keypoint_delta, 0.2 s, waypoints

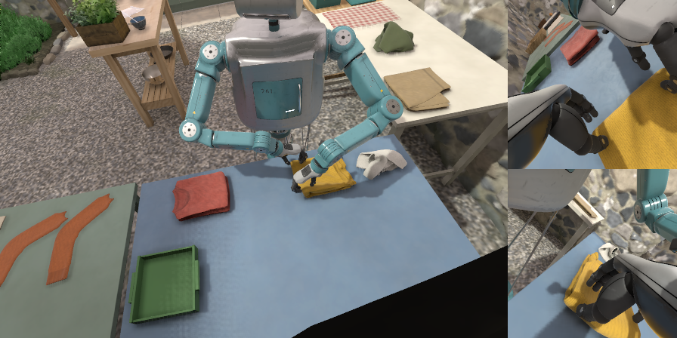R 75 881 688, 15 99 2, 98 -15 15, 36, tips 15 21 124, 21 72 126, 4 73 125. L 106 880 554, 14 99 3, 97 -15 20, 37, tips 15 -21 124, 21 -73 125, 4 -73 125. Base. Camera 938, -10 80 60, 99 12 0

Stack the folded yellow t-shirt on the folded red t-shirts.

R499516499498501501507498503t500500500i500500500m500500500 L500516500505498501496500499t500500500i500500500 B500500500
